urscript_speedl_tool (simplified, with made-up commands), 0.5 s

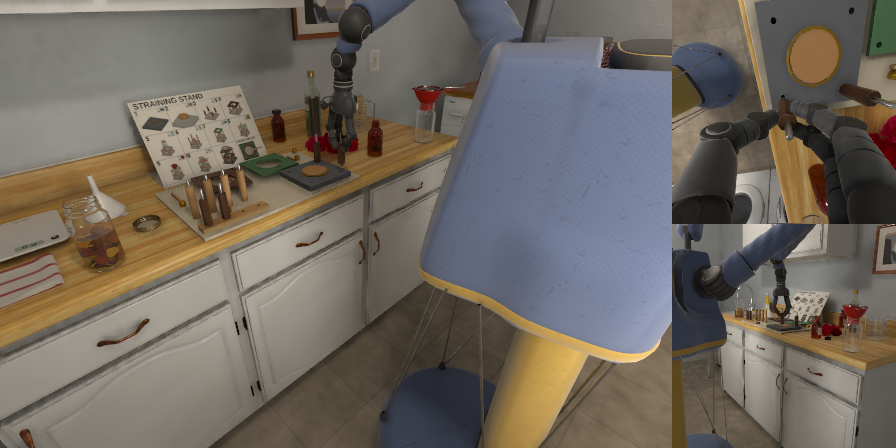R 11 386 1152, -3 100 5, -51 -6 86, 12, tips 0 -17 176, 15 17 177, -15 17 177. Base. Camera 1426, -1 52 86, 100 2 0

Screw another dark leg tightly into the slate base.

speedl(in_tool([0.009, -0.001, 0.022, 0.02, 0.02, 0.00]), a=5)
rq_move(255)
set_thumb([0.000, 0.000, 0.000])
set_index([0.000, 0.000, 0.000])
set_middle([0.000, 0.000, 0.000])
set_base([0.000, 0.000, 0.000])
